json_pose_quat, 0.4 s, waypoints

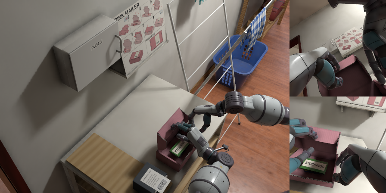R 596 -94 864, 2 36 -93, 99 -15 -3, 30, tips 22 33 153, 29 84 154, 6 84 154. L 637 29 932, 88 -6 -46, -47 0 -89, 36, tips 21 -31 153, 30 -85 155, 6 -89 154. Base. Camera 249 825 2094, 41 -55 -73, -80 -60 0
{"right": {"position": [0.596, -0.094, 0.864], "rotation": [0.133, -0.745, -0.640, -0.130], "gripper": 0.030, "thumb": [0.022, 0.033, 0.153], "index": [0.029, 0.084, 0.154], "middle": [0.006, 0.084, 0.154]}, "left": {"position": [0.637, 0.029, 0.932], "rotation": [0.347, -0.595, 0.615, -0.384], "gripper": 0.036, "thumb": [0.021, -0.031, 0.153], "index": [0.030, -0.085, 0.155], "middle": [0.006, -0.089, 0.154]}, "base": [0.000, 0.000, 0.000]}

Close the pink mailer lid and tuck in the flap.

{"right": {"position": [0.594, -0.093, 0.851], "rotation": [0.128, -0.746, -0.641, -0.128], "gripper": 0.042, "thumb": [0.016, 0.022, 0.154], "index": [0.030, 0.083, 0.155], "middle": [0.006, 0.083, 0.155]}, "left": {"position": [0.653, 0.029, 0.921], "rotation": [0.356, -0.590, 0.612, -0.389], "gripper": 0.035, "thumb": [0.021, -0.030, 0.153], "middle": [0.006, -0.087, 0.154]}}
